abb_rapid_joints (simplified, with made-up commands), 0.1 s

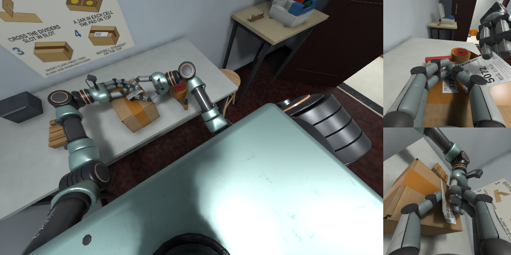R joints 15 4 102 75 -80 -27, 546 -37 164, 29 93 -21, 56 1 83, 15, tips 0 -17 145, 12 15 146, -12 16 147. L joints 39 -4 61 73 -86 12, 632 -20 140, 8 -97 -23, -100 -8 0, 0, tips 0 6 145, 12 -3 146, -12 -2 145. Torso joints 609. Base. Camera 105 -34 589, 36 -24 -90, -54 -84 0
T_ROB_R: MoveAbsJ [14.9,3.6,102.1,74.7,-79.8,-27.2], v10, fine, tool0;
T_ROB_R: g_MoveTo 15.4;
T_ROB_R: Set_thumb [0.0,-17.0,145.3];
T_ROB_R: Set_index [11.5,15.3,146.4];
T_ROB_R: Set_middle [-11.5,15.8,146.8];
T_ROB_L: MoveAbsJ [39.0,-3.5,61.5,72.6,-86.1,11.6], v10, fine, tool0;
T_ROB_L: g_MoveTo 0.0;
T_ROB_L: Set_thumb [0.0,6.1,144.6];
T_ROB_L: Set_index [11.5,-2.9,146.1];
T_ROB_L: Set_middle [-11.5,-1.7,145.4];
Set_torso [609.4];
Set_base [0.0,0.0,0.0];

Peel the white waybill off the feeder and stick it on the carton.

T_ROB_R: MoveAbsJ [12.7,4.8,105.1,75.8,-79.6,-26.3], v150, fine, tool0;
T_ROB_R: g_MoveTo 14.8;
T_ROB_R: Set_thumb [0.0,-16.1,144.9];
T_ROB_R: Set_index [11.5,15.4,146.4];
T_ROB_R: Set_middle [-11.5,15.9,146.8];
T_ROB_L: MoveAbsJ [38.8,-3.5,61.5,72.3,-86.2,11.7], v30, fine, tool0;
T_ROB_L: Set_thumb [0.0,3.9,144.5];
T_ROB_L: Set_index [11.5,-2.0,145.1];
T_ROB_L: Set_middle [-11.5,-1.0,145.9];
Set_base [0.1,0.0,0.0];
